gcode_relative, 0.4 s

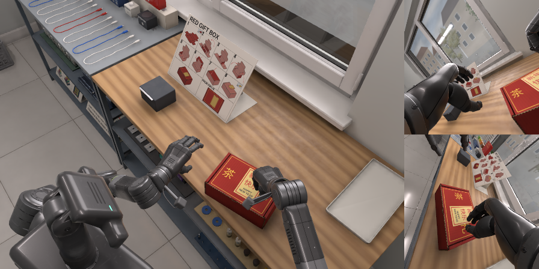R 515 -185 163, 11 3 -99, 60 79 10, 7, tips 15 36 125, 21 58 126, 4 58 125, -13 59 122, -27 61 109. L 471 40 211, 71 1 -71, -71 -2 -71, 65, tips 15 -7 124, 21 -87 126, 4 -87 125, -13 -87 122, -28 -89 109. Base. Camera -23 -358 1115, 50 37 -78, 59 -81 -1

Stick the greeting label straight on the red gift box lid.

T1 G91 G1 X-5.0 Y-28.7 Z16.3 A3.8 B-1.8 C-6.1 S17.9
T1 M100 (thumb) -0.1 -3.1 -0.2
T1 M100 (index) 0.1 3.8 -0.3
T1 M100 (middle) 0.0 3.4 0.2
T1 M100 (ring) 0.0 3.2 0.1
T1 M100 (little) -0.5 3.4 0.1
T2 G91 G1 X0.0 Y0.0 Z0.0 A0.0 B0.0 C0.0 S64.8
